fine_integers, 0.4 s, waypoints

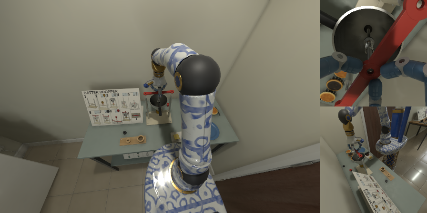R 525 35 309, 8 -1 -100, 99 -7 8, 22, tips 0 -24 133, 13 11 131, -13 10 131. Base. Camera 15 135 806, 61 -13 -78, -21 -98 0
52513,3545,30870,22568,20966,834,2225,0,-2402,13254,1290,1071,13067,-1305,1024,13067,0,0,0

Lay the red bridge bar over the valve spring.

52486,3586,29368,22606,20957,817,720,0,-1290,12572,1387,174,12851,-1463,245,12923,5,-4,0
